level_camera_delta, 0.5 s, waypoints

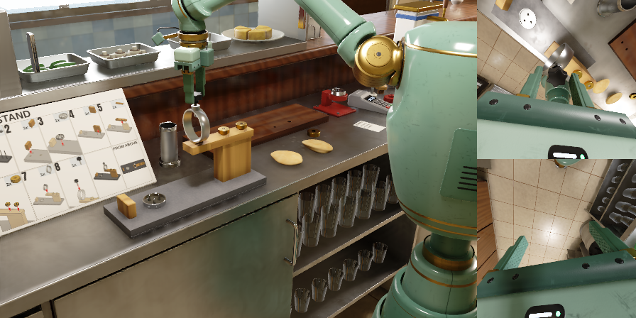R 954 374 1331, 0 100 0, -92 0 39, 110. L -103 375 1139, 0 100 1, 37 -1 93, 48. Base. Camera 1557, 0 43 90, 100 -1 0

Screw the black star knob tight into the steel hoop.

R500500500 L552444483 B500500500
